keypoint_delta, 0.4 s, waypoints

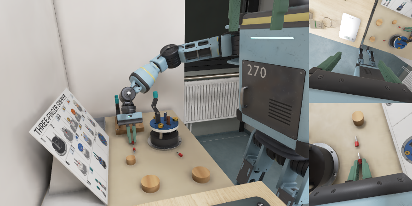R -118 456 804, 10 88 -47, -98 0 -20, 11. L 205 -7 450, 0 100 0, -29 0 96, 110. Base. Camera 473, -1 33 94, 100 4 0

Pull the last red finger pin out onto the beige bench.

R500505500490500497510500501 L500500500
